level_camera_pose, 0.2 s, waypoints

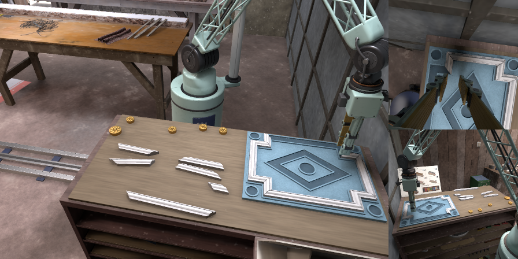R 543 688 751, 8 100 -2, -20 0 -98, 34. Base. Camera 786, 1 64 77, 100 -1 0
R636672438508600498480500402034 B500500500

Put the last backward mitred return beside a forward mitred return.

R611671430509600499481500402034
